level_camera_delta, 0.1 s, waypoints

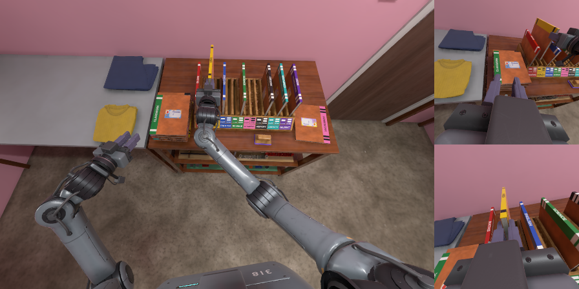R -31 543 498, 3 25 97, 100 0 -3, 12. L -317 535 238, 22 44 87, 97 0 -24, 28. Base. Camera 790, 0 93 36, 100 0 0

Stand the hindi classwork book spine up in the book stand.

R501518490509500499488 L500501500 B500500500
